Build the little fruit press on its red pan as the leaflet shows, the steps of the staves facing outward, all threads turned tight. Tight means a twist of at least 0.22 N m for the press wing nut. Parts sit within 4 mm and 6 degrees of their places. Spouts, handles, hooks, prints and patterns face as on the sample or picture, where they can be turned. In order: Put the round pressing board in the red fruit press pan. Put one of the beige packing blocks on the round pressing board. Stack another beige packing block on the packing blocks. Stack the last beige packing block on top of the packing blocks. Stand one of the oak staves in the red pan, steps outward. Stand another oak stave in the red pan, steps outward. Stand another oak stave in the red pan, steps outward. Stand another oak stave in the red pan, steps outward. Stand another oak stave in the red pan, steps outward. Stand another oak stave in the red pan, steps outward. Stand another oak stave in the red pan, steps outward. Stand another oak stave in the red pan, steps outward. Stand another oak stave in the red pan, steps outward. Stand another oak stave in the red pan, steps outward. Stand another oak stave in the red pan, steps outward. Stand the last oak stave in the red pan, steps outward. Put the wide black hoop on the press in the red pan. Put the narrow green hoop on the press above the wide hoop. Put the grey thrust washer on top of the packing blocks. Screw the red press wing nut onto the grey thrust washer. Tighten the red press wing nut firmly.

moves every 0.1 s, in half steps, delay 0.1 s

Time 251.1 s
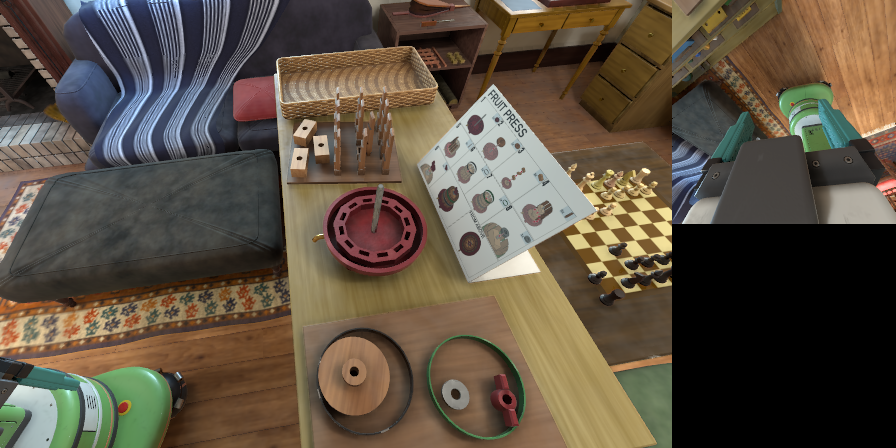C555 R419599246500600500480500402094e374559313

hold
R500494500
R500482500e500484500
R500468500e500468500
R500454500e500456500
R500456500e500458500
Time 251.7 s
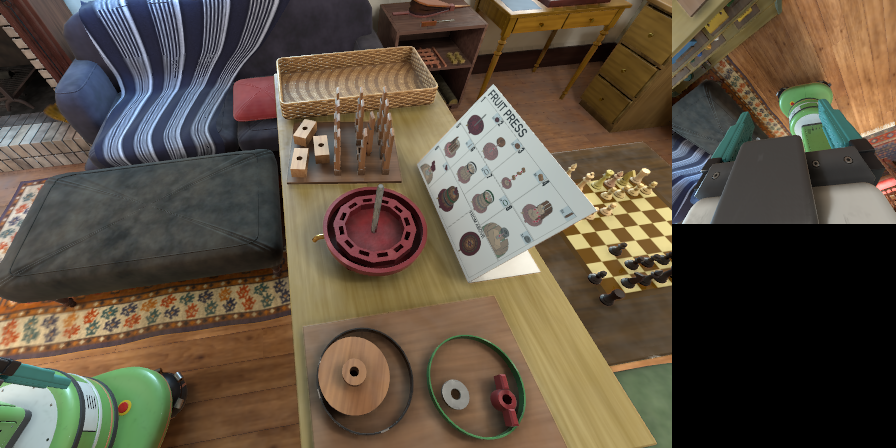C555 R419594246500600500480500402094e374556313

R500460500e500462500
R500464500e500466500
R499470498e501470502
R499464498e501464502
R500456500e500456500
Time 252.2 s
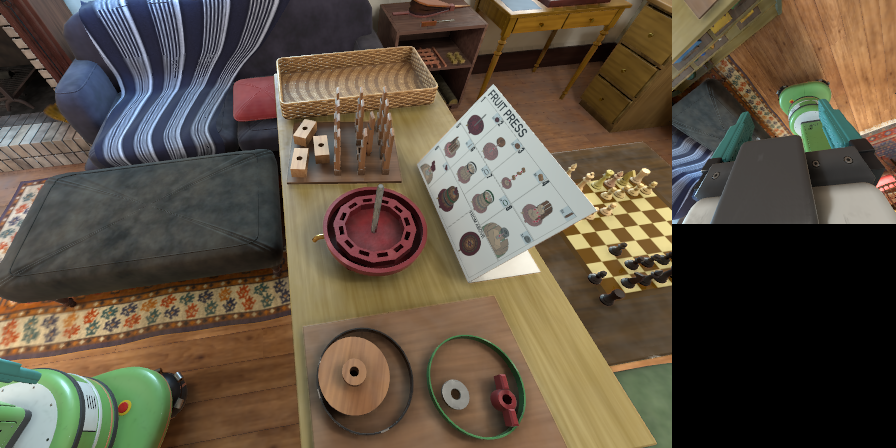C555 R419584246500600500480500402094e374545313

R498456501e500456500
R500460500e498458501
R500472500e498468501
hold
hold
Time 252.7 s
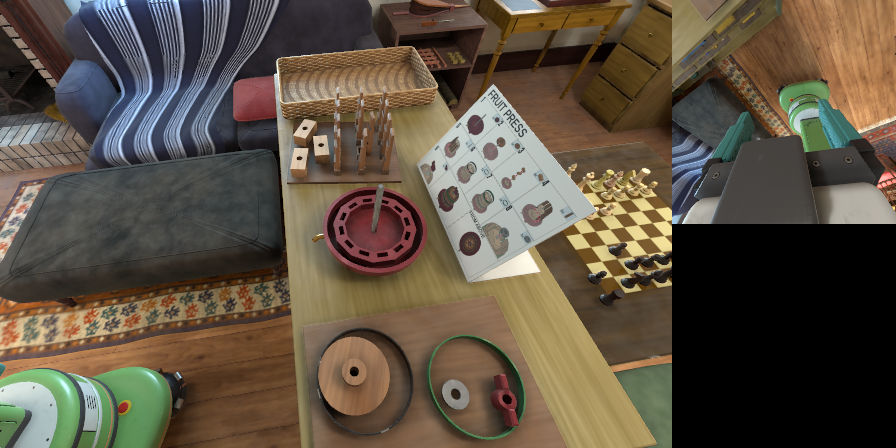C555 R419574246500600500480500402094e374535313

hold
R500496500
hold
hold
B502501502
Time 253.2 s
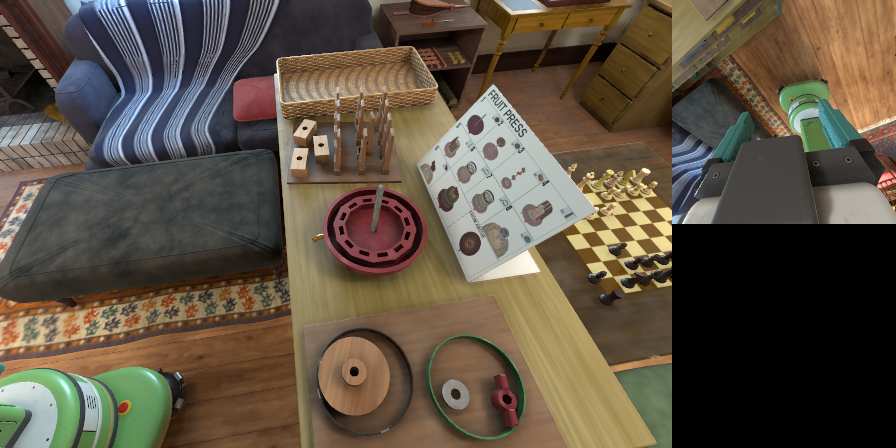C555 R419574246500600500480500402094e374534313

B506502507
B510504512
B514506516
B518507521
B521508525
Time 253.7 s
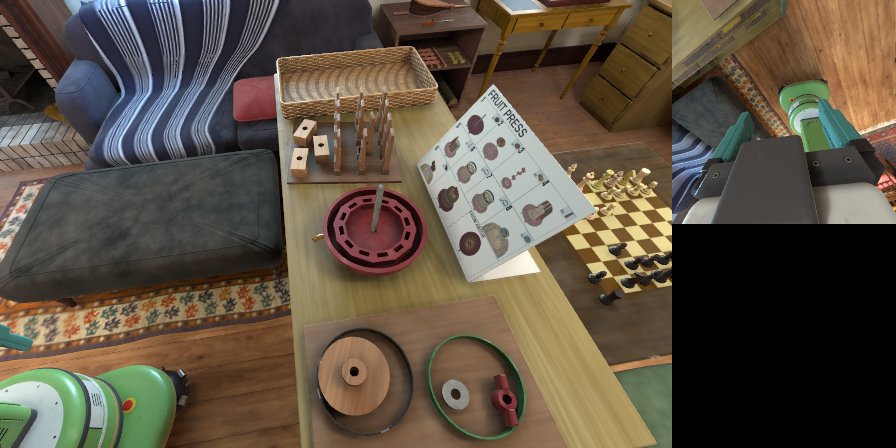C555 R423574253500600500484500401094e376534317

B525510529
B528512533
B531513537
B534514540
B537516543
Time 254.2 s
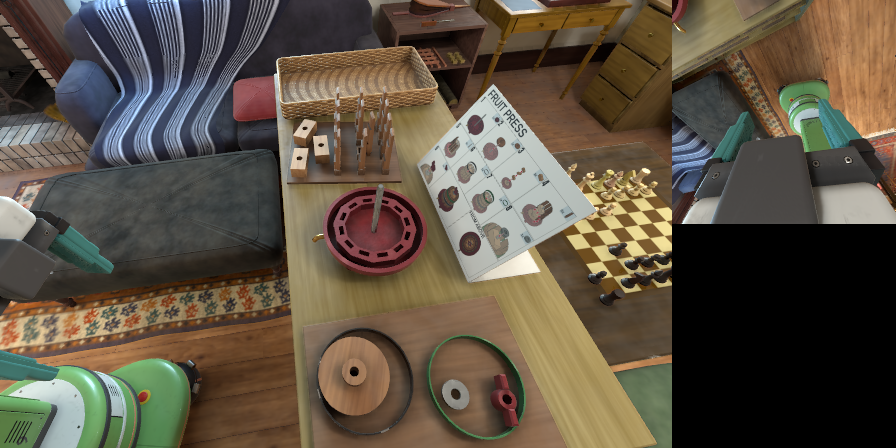C555 R436574274500600500496500400094e381534330

B538517545
B540517547
B541517549
B542518550
B543519551
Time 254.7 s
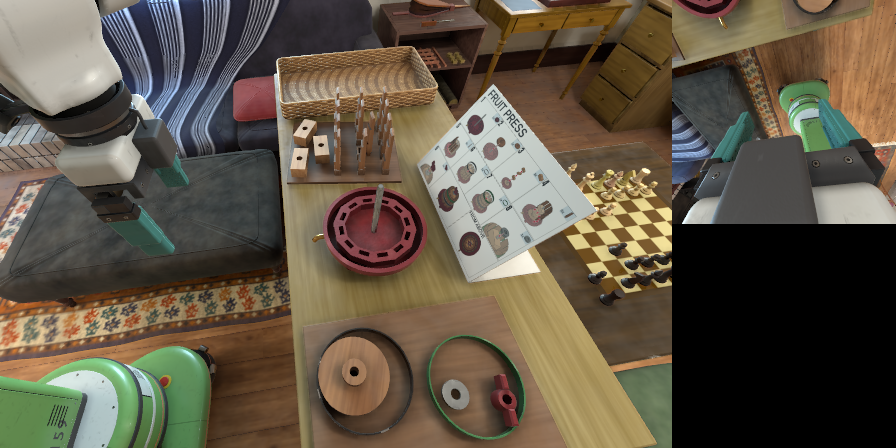C555 R451574306500600500514500401094e385534352

B543519551
B542518550
B542518549
B541518548
B539517547
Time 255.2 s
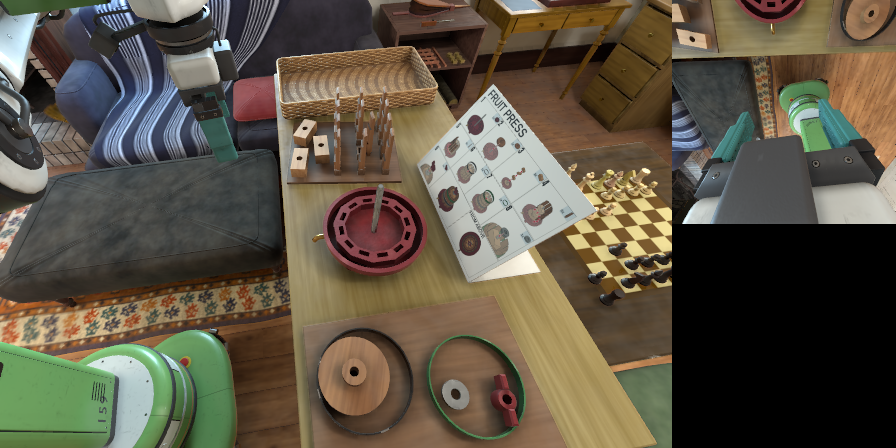C555 R459574344500600500533500405094e386534376

B537516545
B536515542
B534514539
B530513536
B527512532
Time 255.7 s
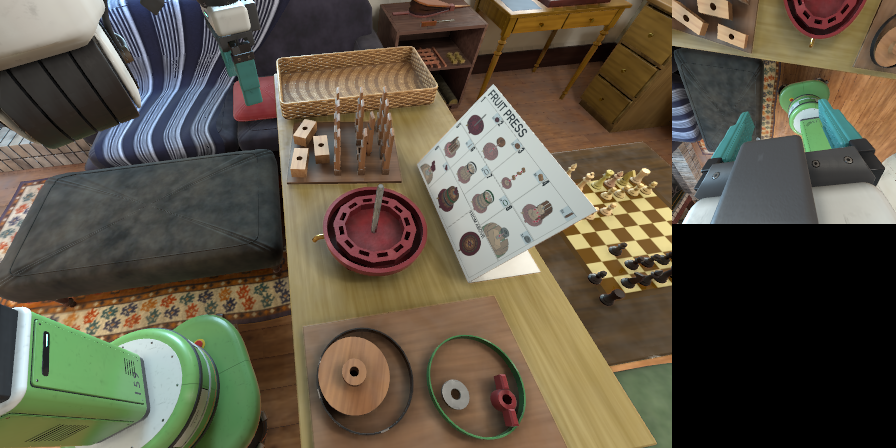C555 R460574376500600500547500412094e383534397

B524510528
B521508524
B517506520
B513505515
B508504510
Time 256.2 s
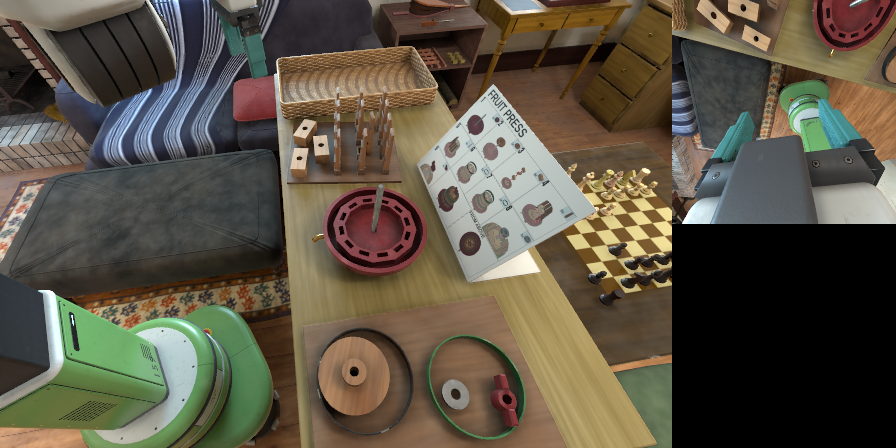C555 R458574395500600500556499417094e379534409

B504502505
hold
hold
hold
hold
hold
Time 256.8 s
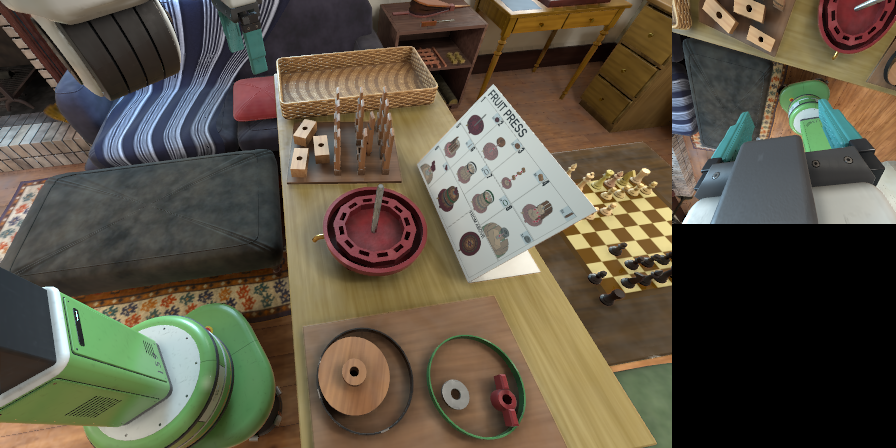C555 R458574397500600500557500418094e378534411

Re499510503
Re508528509
Re516544513
R502500499500500500476e519544514
R509502499500504500500e515516511
R521504495502508499500e520494515
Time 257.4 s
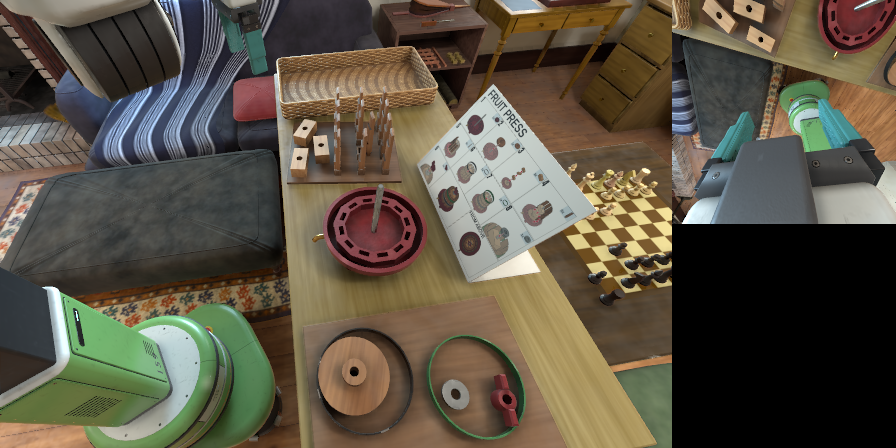C555 R458574397500600500557499418094e381542413

R545510491504516495500e543506531
R571516488506526491500e580536550
R595520483505534489500e608554559
R613524478505540487500e625548555
R619526469506544484500e617514544
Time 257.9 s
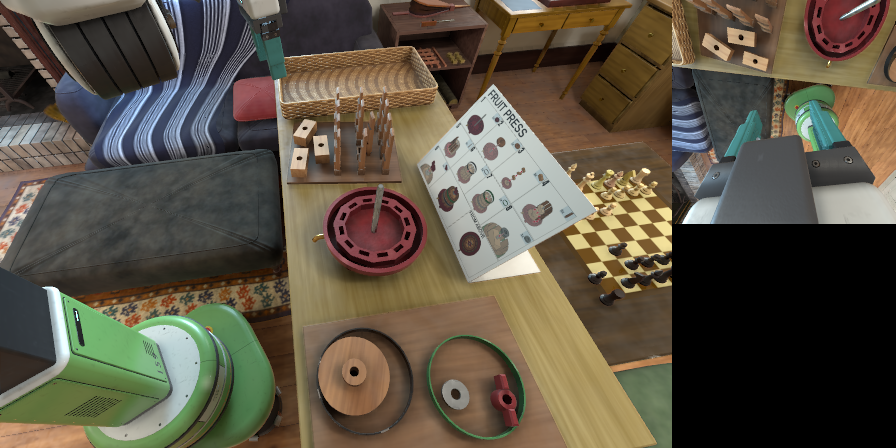C555 R472578395506600502541500409070e397548423

R617526459505546482500e607504533
R611526446502548482500e603498524
R605528433500548483500e606508517
R593526420500546483500e604518511
R582526408499546481500e605528501
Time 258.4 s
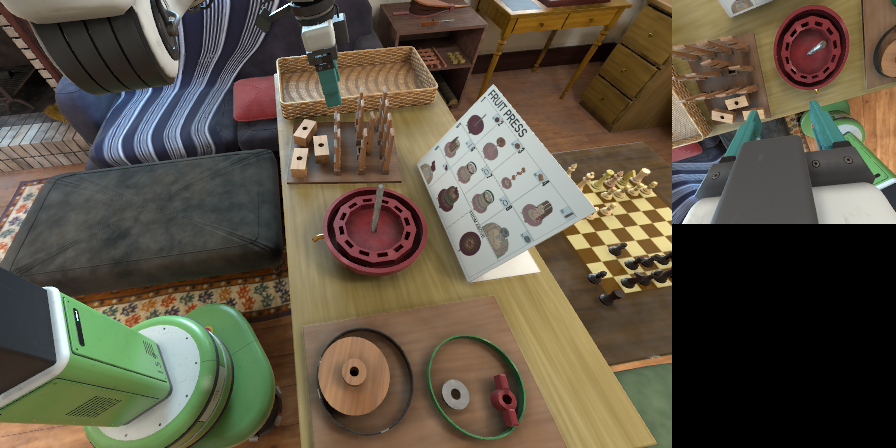C555 R502585382521598500500500400070e427550431

R570526397498544482500e603528495
R560526389496544483500
R550530386494542485500
R540536385493540486500
R528544384491540487500
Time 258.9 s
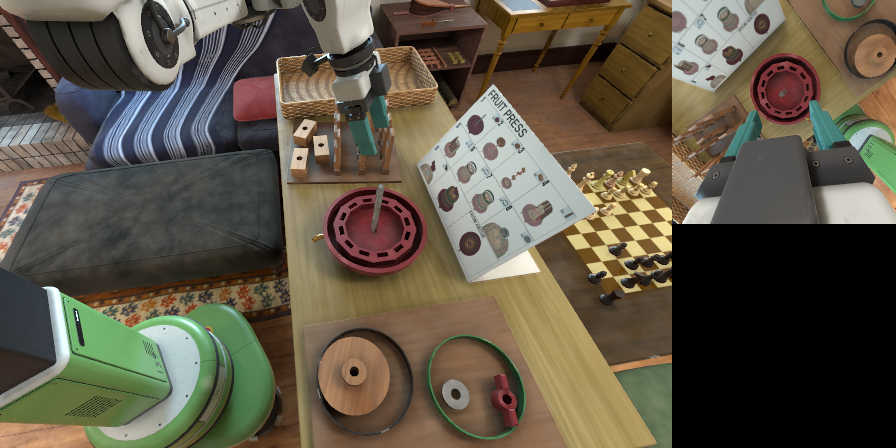C555 R520592355532594486460500408070e456558429

R519552386492540488500e568548465
R507560389492538488500
R497566393492534488500
R486570398492532491500
R481574401490532492500
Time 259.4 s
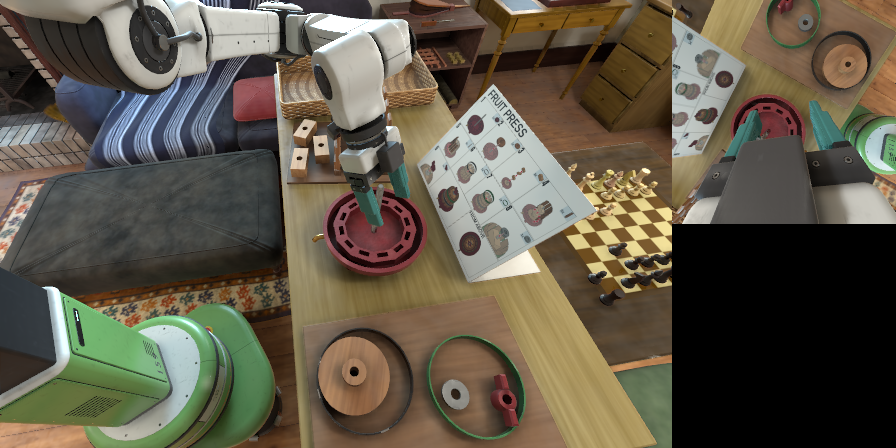C555 R524607325534589468431500427070e473572419

R478576404490530492500
R473578404491530494500
R473578404491530494500e520548455
R475578406491530494500
R475576406489528495500
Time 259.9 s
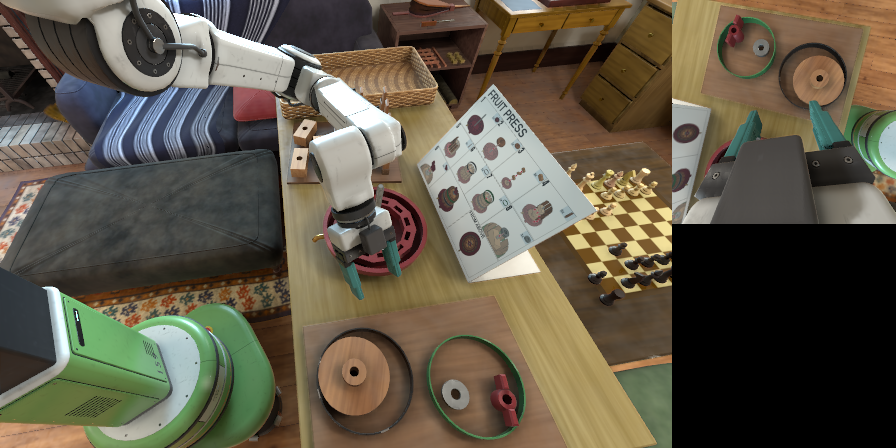C555 R518628299528583452414500449070e479588406

R473576407489528495500
R475572413491528497500
R478564421492526498500
R484548441493518497500
R490530463496512498500
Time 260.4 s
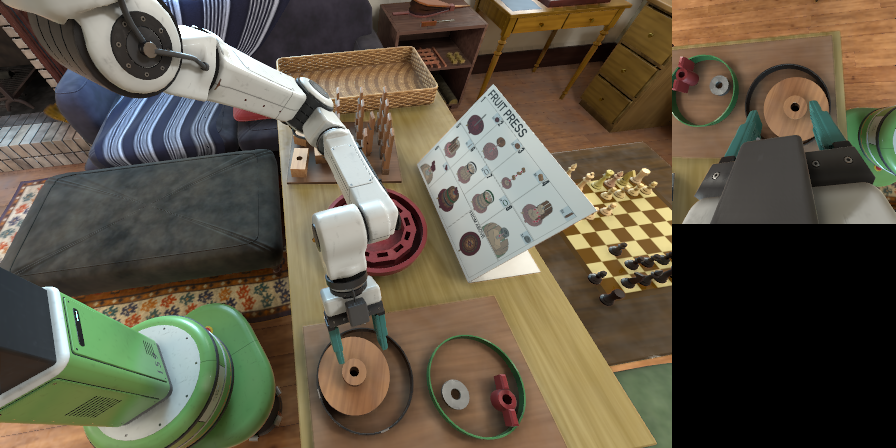C555 R511647276517578440404500473070e485599392

R496516483497506499500
R500506493
hold
hold
hold
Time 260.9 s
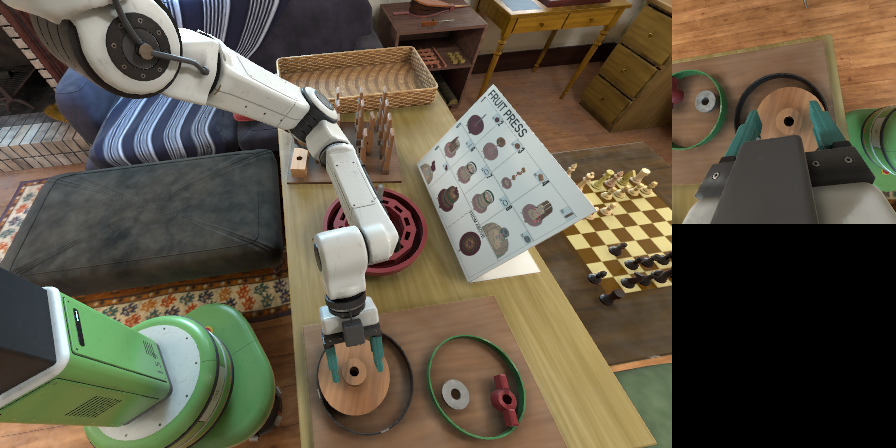C555 R509652270514576437402500479070e486601389

hold
hold
R501498502
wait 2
R496512501
R492528503
R494548502
R497558499500500500467
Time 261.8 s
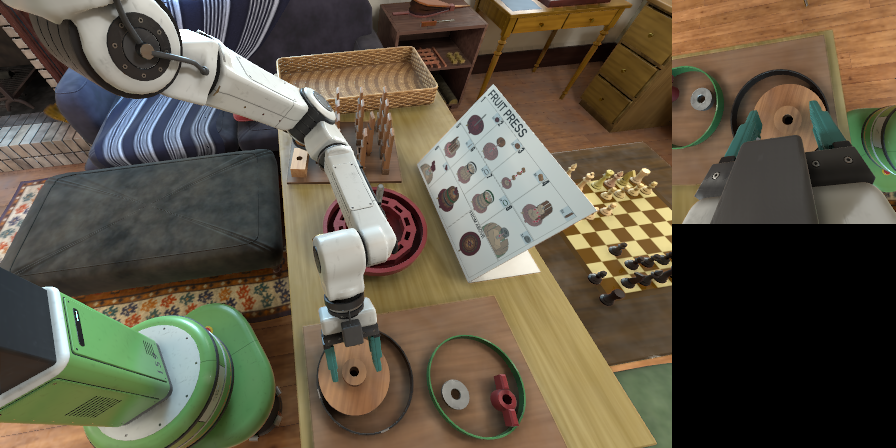C555 R509655271514576437402500478070e485601389

R500552500
R498534501
R498516501
hold
R500500500
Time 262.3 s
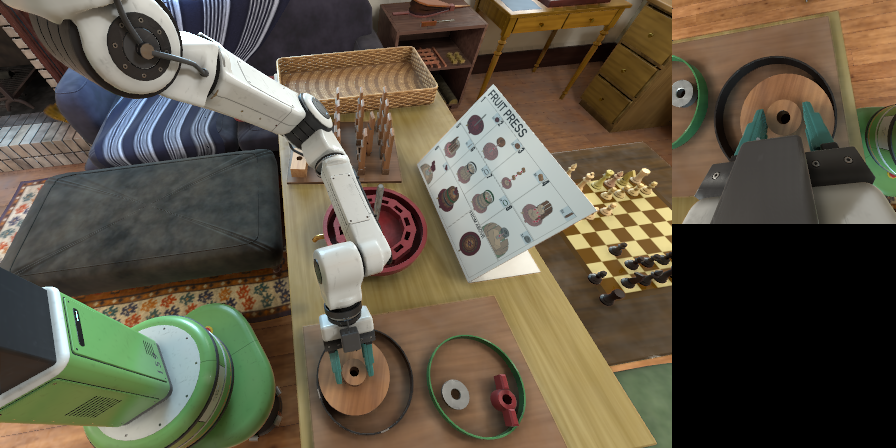C555 R508665271514576437402500478048e483603388

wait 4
R499500498
hold
hold
R499488498
R499472498
R501446504
R502428513
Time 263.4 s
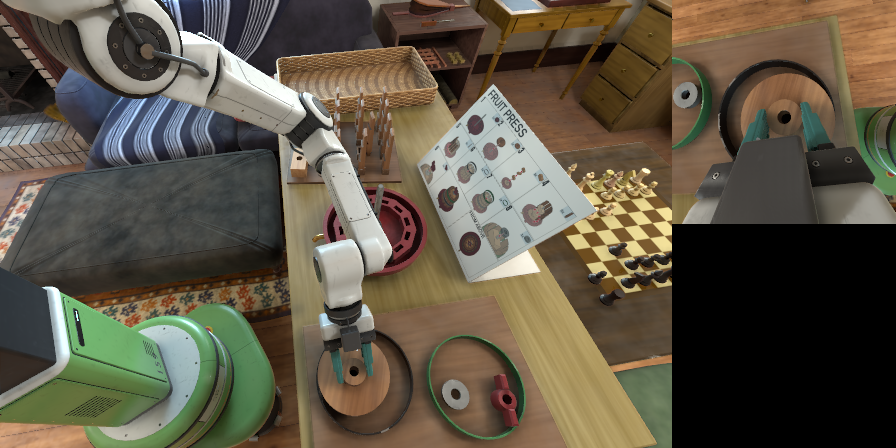C555 R508661271514577437402500478047e484603388

R508422540
R514426570
R516430588
R517434592
R518436594
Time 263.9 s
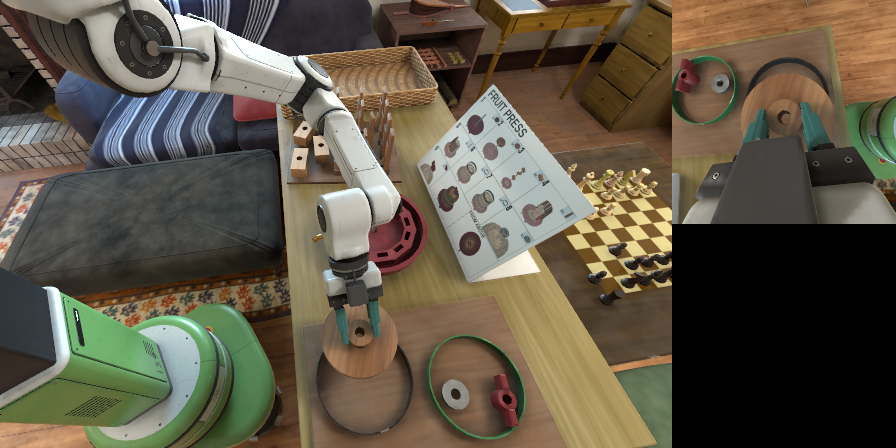C555 R511642286514577437402500478047e484591401

R518436594
R517436595
R517438595
R519442596
R519444599
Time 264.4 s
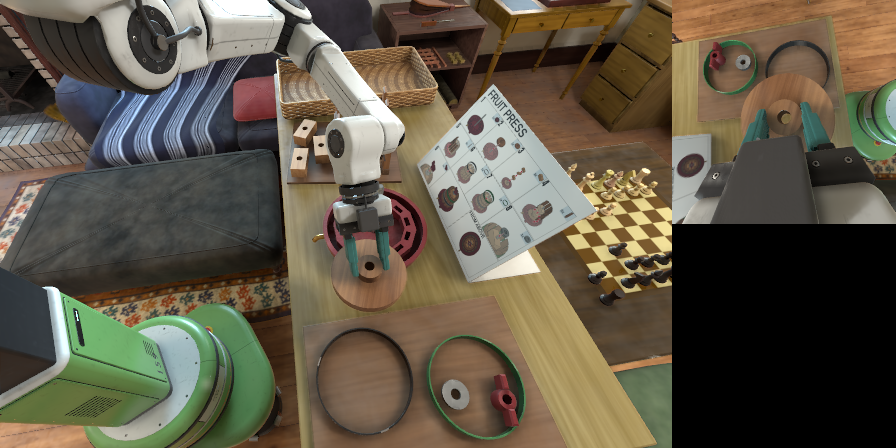C555 R516626312514577437402500478047e474568420

R518448601
R519454603
R521462605
R521470605
R519480599e450490508
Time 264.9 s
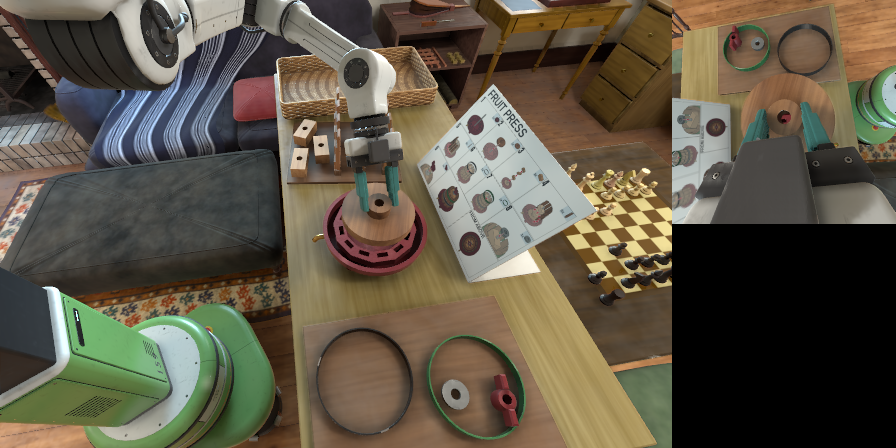C555 R522614339514576437402500478047e453557429

R515490586
R511496563
R506500537
R504500517
hold
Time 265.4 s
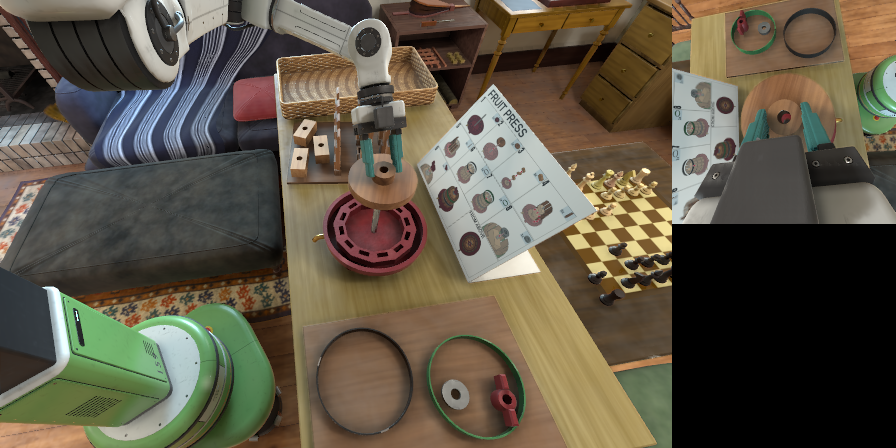C555 R525612356514576437402500478047e444557431

hold
hold
R500508500
R499516503501500502500
R499522503
R500524500e503508498
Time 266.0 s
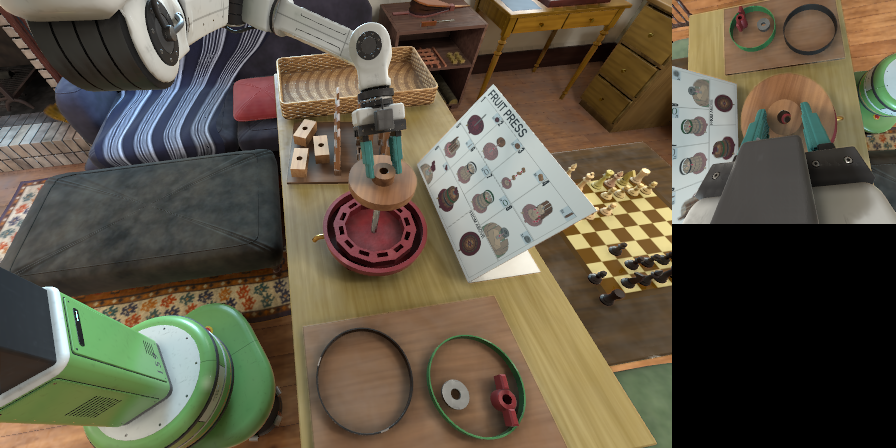C555 R525614357514577437402500478047e444558430

R499530498e502514496
R499538498e501522494
R500554500e502532492
R500566500e502538489
R500572500e498544487
